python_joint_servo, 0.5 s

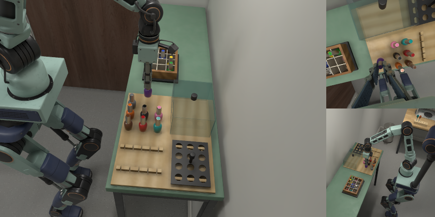R joints 25 16 37 115 -12 52 18, 439 52 130, 1 0 -100, 0 -100 0, 16. Torso joints 334. Camera 482 -634 779, 2 65 -76, 100 5 7
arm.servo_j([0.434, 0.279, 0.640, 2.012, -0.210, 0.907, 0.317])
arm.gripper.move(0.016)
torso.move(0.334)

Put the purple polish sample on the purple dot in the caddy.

arm.servo_j([0.218, 0.364, 0.701, 1.794, -0.267, 1.075, 0.585])
arm.gripper.move(0.000)
